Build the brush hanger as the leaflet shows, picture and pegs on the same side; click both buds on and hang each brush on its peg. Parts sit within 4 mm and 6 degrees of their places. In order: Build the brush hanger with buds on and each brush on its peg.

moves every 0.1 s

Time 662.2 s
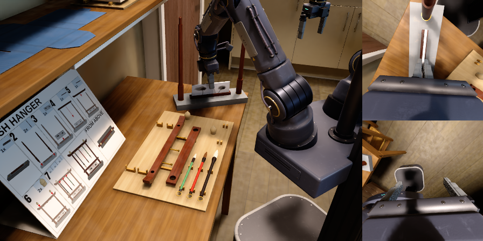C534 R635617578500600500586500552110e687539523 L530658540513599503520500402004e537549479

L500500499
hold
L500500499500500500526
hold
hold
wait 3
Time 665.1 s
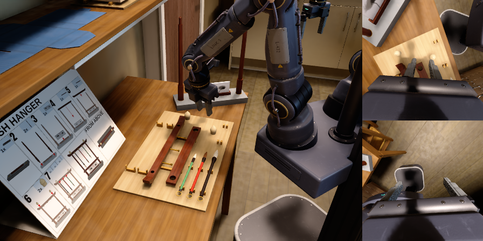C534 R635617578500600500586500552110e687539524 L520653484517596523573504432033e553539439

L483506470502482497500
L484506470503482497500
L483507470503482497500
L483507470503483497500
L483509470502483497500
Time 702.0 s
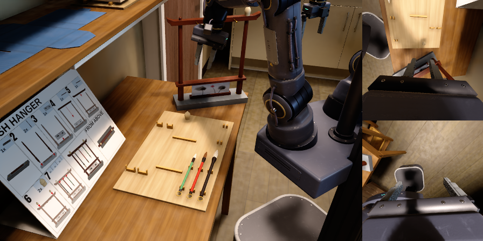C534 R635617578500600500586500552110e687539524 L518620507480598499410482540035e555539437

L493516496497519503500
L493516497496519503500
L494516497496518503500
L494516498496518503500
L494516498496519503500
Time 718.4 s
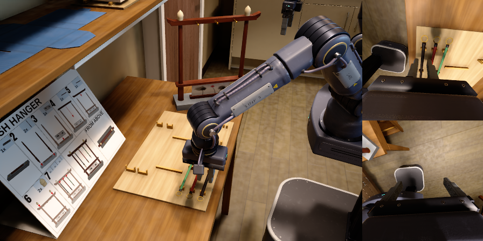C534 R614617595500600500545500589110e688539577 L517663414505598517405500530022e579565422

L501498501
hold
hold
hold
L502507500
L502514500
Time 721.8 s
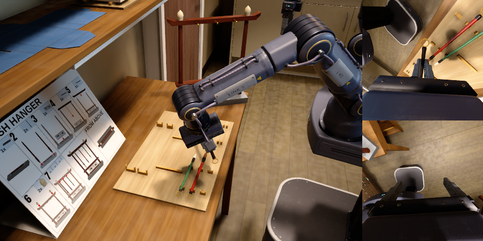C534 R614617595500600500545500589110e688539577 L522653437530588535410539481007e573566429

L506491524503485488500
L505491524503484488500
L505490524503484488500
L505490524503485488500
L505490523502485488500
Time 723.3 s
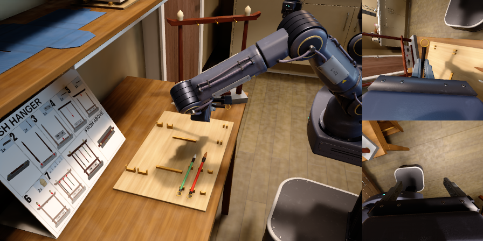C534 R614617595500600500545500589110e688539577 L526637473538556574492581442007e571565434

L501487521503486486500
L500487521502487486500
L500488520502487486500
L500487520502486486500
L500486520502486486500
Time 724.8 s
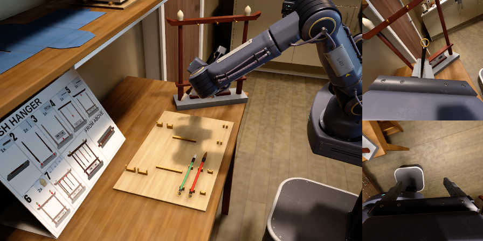C534 R614617595500600500545500589110e688539577 L522616503509524597583551480007e579556438

L496484517503488485500
L496485516503488484500
L496486516503489484500
L495485516503489485500
L496485517503488485500
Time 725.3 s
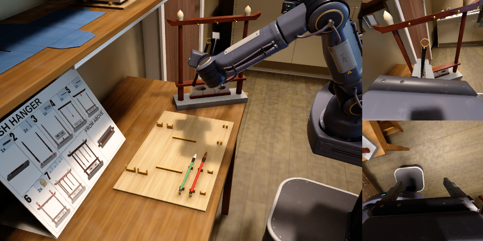C534 R614617595500600500545500589110e688539577 L519609512494519598597526501007e584552440

L496485516503488485500
L496485519503489484500
L495486520503490485500
L495491520502493491500
L497496517501496497500
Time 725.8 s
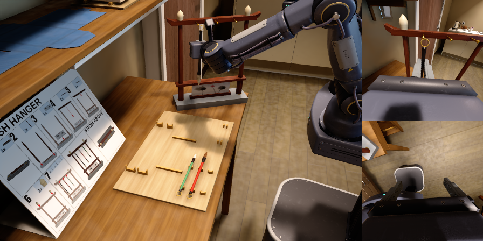C534 R614617595500600500545500589110e688539577 L516602522481517597598501519007e588549442

L498499510
L500499504500500500500
L501499500
hold
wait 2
L501499499
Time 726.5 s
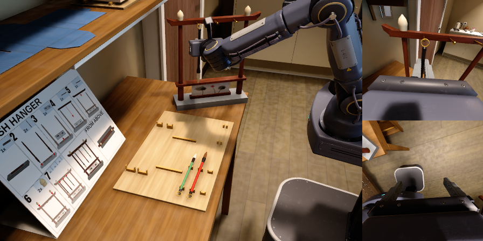C534 R614617595500600500545500589110e688539577 L515602524480517597598500520007e587549443

L501500498
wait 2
L501499500
hold
L500499501
L499498504
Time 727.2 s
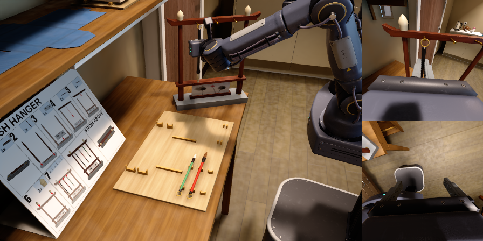C534 R614617595500600500545500589110e688539577 L515603524480517597598500520007e587549443

L498498507
L498499509
L498499512
L498499515
L499500514
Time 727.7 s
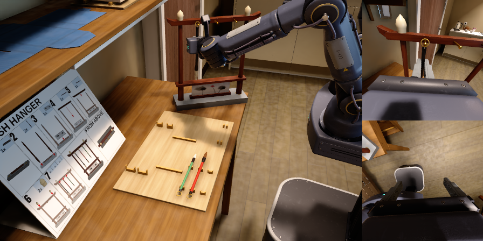C534 R614617595500600500545500589110e688539577 L513602531480517597598500520007e585550445

L499502508
L500502502
L501501500
hold
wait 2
L501500500500500499518
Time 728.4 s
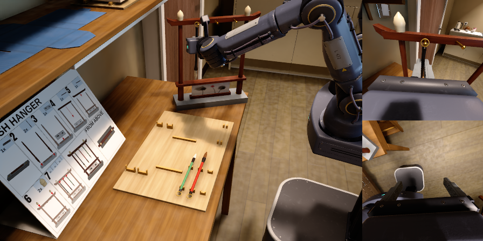C534 R614617595500600500545500589110e688539577 L513603532480517597598500520007e584550446

hold
L501499499500500500500
hold
hold
hold
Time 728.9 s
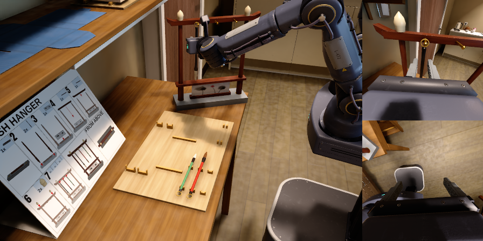C534 R614617595500600500545500589110e688539577 L513603532480517597598499520025e584550446

L504500488500501501497
L508501466500502502500
L511504457499504505500
L511508466498508510500
L510511479497512514500
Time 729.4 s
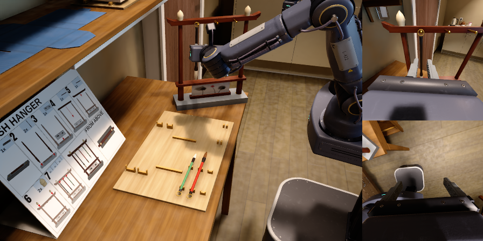C534 R614617595500600500545500589110e688539577 L517606517486517597599510512022e586550441

L508512484497513516500
L508512485497513516500
L508511485497512515500
L509512485497512515500
L509512484497513515500
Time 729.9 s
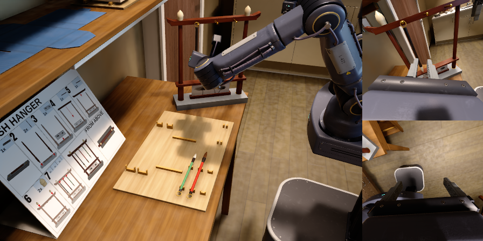C534 R614617595500600500545500589110e688539577 L521613510503521598592537489022e582553440

L508512484497513516500
L508512484497513516500
L508513484497513516500
L507512484497513515500
L507512483497513515500
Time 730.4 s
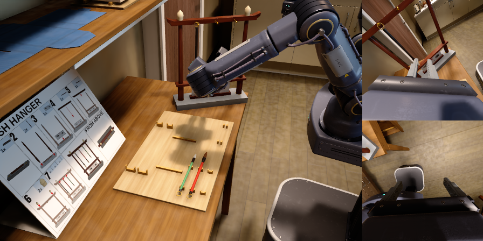C534 R614617595500600500545500589110e688539577 L524619501518529594573560467022e578557438

L506512483498513515500
L506512482498513515500
L505513482498513515500
L505512482498513516500
L505512482498513515500
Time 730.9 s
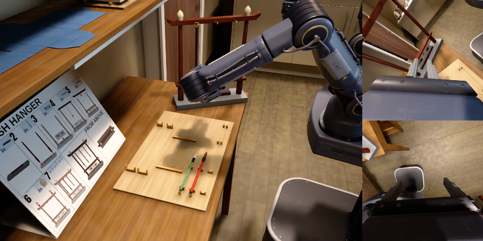C534 R614617595500600500545500589110e688539577 L526626492530539587544575451022e575560437

L504512481498513515500
L504512481498513515500
L503512480498514515500
L503511480498514515500
L502512480498514515500
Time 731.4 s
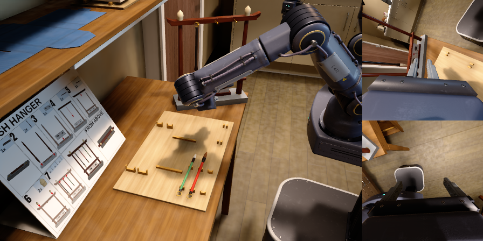C534 R614617595500600500545500589110e688539577 L528632482537551577510581442022e573563436

L502511480498514515500
L501511479498514515500
L500511479498514514500
L499511478498514513500
L498510477499515513500
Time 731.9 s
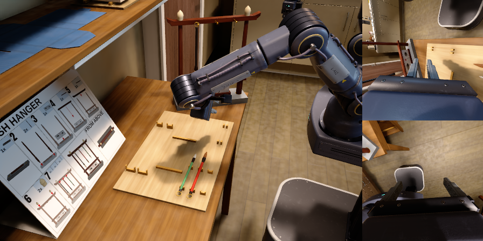C534 R614617595500600500545500589110e688539577 L527639470541563566475577442022e572564434

L497509477499515514500
L497510477498516514500
L496509476498516513500
L495509476498515512500
L494508475498516513500
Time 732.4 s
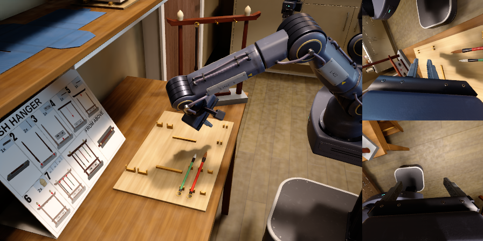C534 R614617595500600500545500589110e688539577 L524644458542574552443566451022e571567433

L494508475498516513500
L494508475498516513500
L494508475498516512500
L493508475498516512500
L493509475498516512500
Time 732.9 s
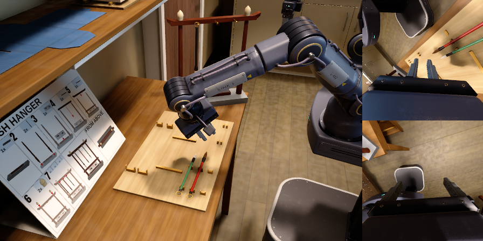C534 R614617595500600500545500589110e688539577 L520648445537585538418549471022e570568431

L493508475498516513500
L493508476499515513500
L493507477499515512500
L492508476498516512500
L492507476497516513500
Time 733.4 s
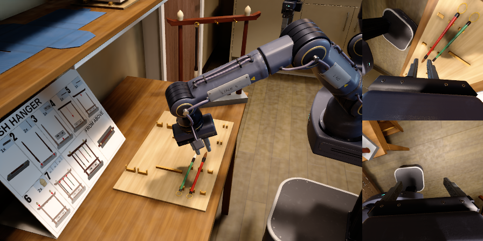C534 R614617595500600500545500589110e688539577 L516653432527593527404529495022e572568428

L492507477498515513500
L492507476498515513500
L492507477498515513500
L491507478498516513500
L491509478498516513500
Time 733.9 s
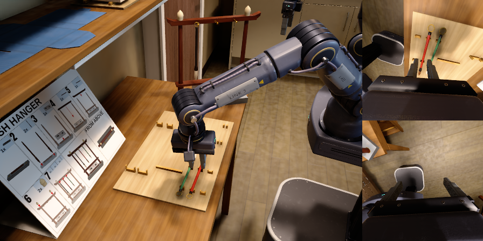C534 R614617595500600500545500589110e688539577 L511657420511598518403507523022e575568424

L493512483498512510500
L497514492499506505500
L500512498
hold
hold
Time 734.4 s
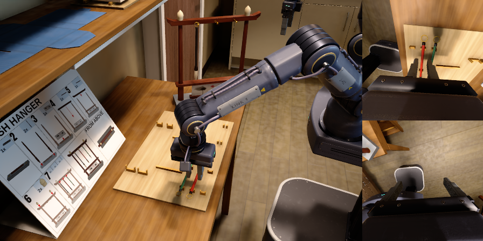C534 R614617595500600500545500589110e688539577 L509663417506598517405501530022e574570422

hold
hold
hold
L502499501500500501500
hold
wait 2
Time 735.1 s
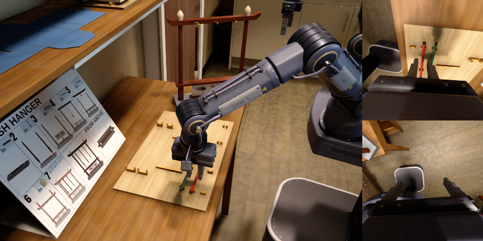C534 R614617595500600500545500589110e688539577 L510663417505598517405500530022e575569422

L500507500
L501514500
L501517500
L501514500
L501510500
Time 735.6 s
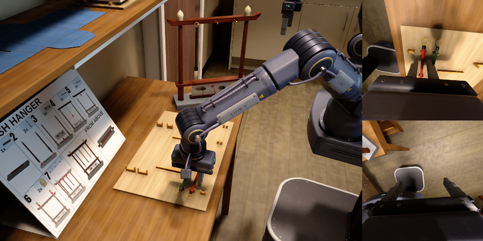C534 R614617595500600500545500589110e688539577 L510670417505598517405500530022e573572421

L501505500
L501502500
hold
hold
L501498501500500500478
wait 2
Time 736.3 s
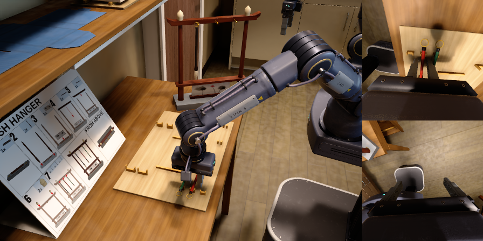C534 R614617595500600500545500589110e688539577 L509671417505598517405500530022e572573421

L501499500
hold
hold
hold
hold
L501487500
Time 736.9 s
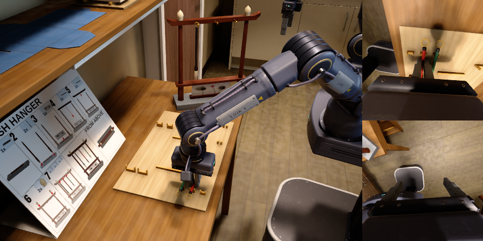C534 R614617595500600500545500589110e688539577 L510671417505598517405500530006e572573421

L501476501
L502471504500498498500
L505475508500495496500
L507482514501490492500
L509487520502486489500
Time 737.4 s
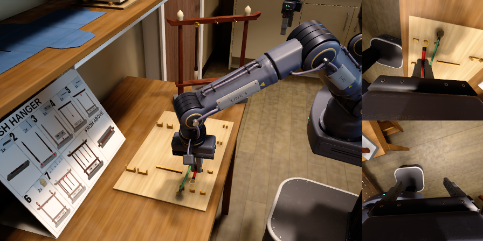C534 R614617595500600500545500589110e688539577 L511659421511598518402508520006e575568423

L511491523502485488500
L511492523502485488500
L511492522502485488500
L511492522503484488500
L511491523503484488500
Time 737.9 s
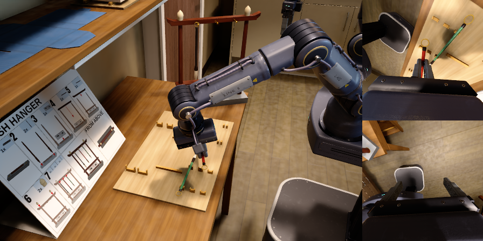C534 R614617595500600500545500589110e688539577 L516655433526593527404528494006e572568427

L511491524502484488500
L511491524502485488500
L511491524503485488500
L510491523503484487500
L510491523502484487500
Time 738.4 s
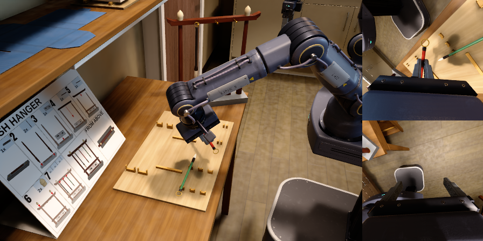C534 R614617595500600500545500589110e688539577 L521651445536584540418549470006e571568430

L510490524502485488500
L510490524502485488500
L510490523503484487500
L509490523503484487500
L508489523502485487500
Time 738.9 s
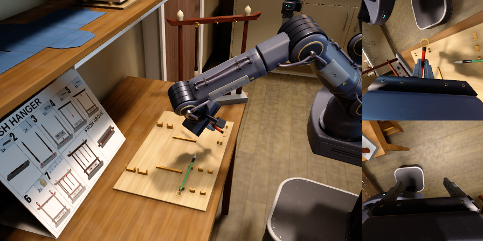C534 R614617595500600500545500589110e688539577 L526646457541574554443567452006e571567431

L508488523502485487500
L507488522502485487500
L507489521502486486500
L507488522501486485500
L507488522501486485500
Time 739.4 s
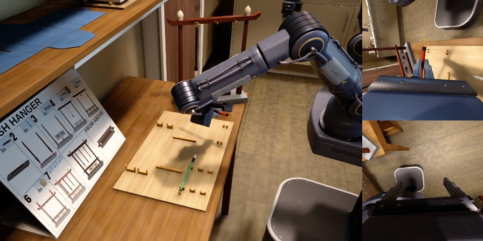C534 R614617595500600500545500589110e688539577 L529641468543562566475578443006e572566433

L506487522501486486500
L506487521502486486500
L505487520502486486500
L505487520502486486500
L504487520501487486500e504493506
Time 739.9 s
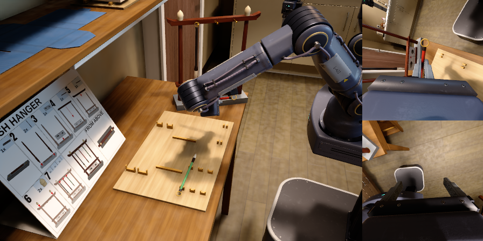C534 R614617595500600500545500589110e688539577 L531634479539549578511582443006e574563434

L504487520501487485500
L504486521502487485500
L504486520502487486500
L504486520502486486500
L503486520502487485500
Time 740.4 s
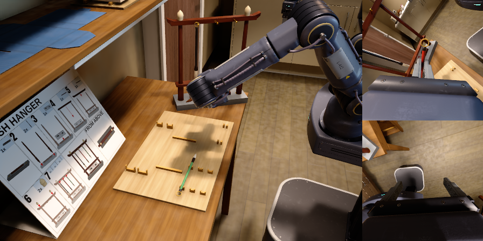C534 R614617595500600500545500589110e688539577 L533628490531538587545575452006e577559436

L503486520502487485500
L502485520502487485500
L502484519502487485500
L502484519502487484500
L501484519502487484500
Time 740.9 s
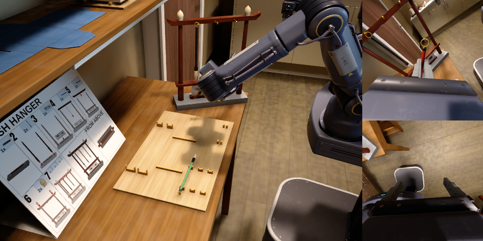C534 R614617595500600500545500589110e688539577 L534620500519527594574560468006e582554437

L501484519502487485500
L501484518503488485500
L501484519503488485500
L501485518502488485500
L501485518502488485500
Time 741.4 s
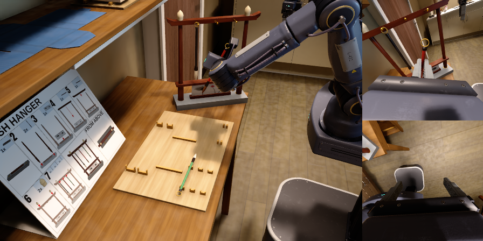C534 R614617595500600500545500589110e688539577 L533612510504520598592537489006e588550438

L501485517503487485500
L500485517503487486500
L500485518502488485500
L500485518502488485500
L500485520502487485500
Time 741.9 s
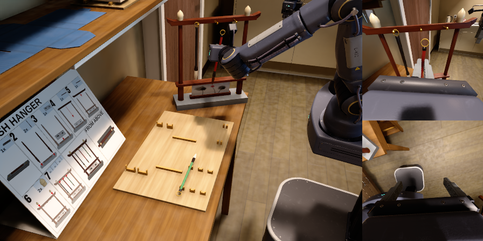C534 R614617595500600500545500589110e688539577 L533605519487517598599510511006e595545439

L500487522502489486500
L499491521502493491500
L498496517
L499499509
L500499503
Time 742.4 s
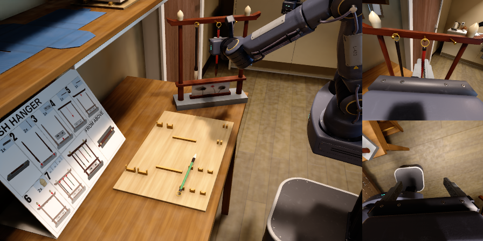C534 R614617595500600500545500589110e688539577 L532602528480517597598500520006e597544440

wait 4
L501500499
hold
L500500499
hold
hold
hold
L501499502
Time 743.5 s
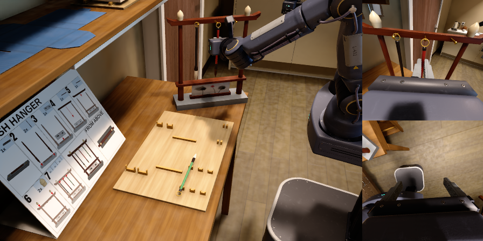C534 R614617595500600500545500589110e688539577 L532603528480517597598500520006e597544440

L500498505
L499498508
L499499510
L498500513
L498499515
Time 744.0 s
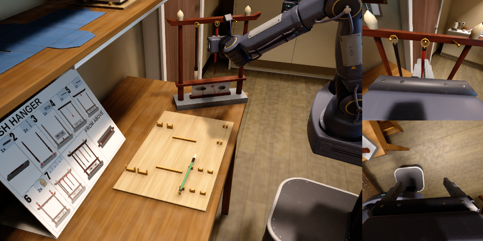C534 R614617595500600500545500589110e688539577 L531602532481517597598500520006e595545442

L499501511
L500502505
L501502500
hold
L501500499
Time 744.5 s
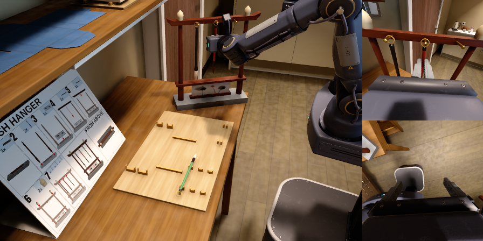C534 R614617595500600500545500589110e688539577 L530603535480517597598500520006e593546443

hold
L500500500500500500520
hold
L501499499
hold
hold
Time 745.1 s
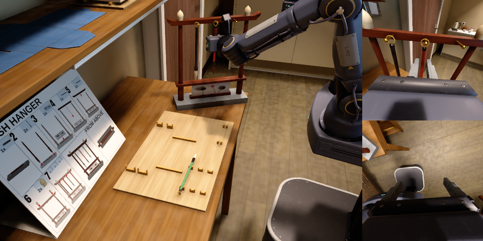C534 R614617595500600500545500589110e688539577 L530603535480517597598500520025e593546443

hold
L502499496500500500496
L506500477500501501500
L509502459499502503500
L508506460499506508500
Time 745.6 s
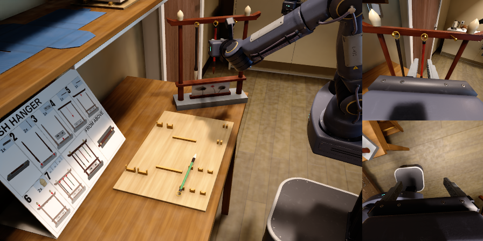C534 R614617595500600500545500589110e688539577 L532604524482517597598503518022e596544440

L506510471498511513500
L503512481497513516500
L503512483497513516500
L503512483498513515500
L503512483498514515500
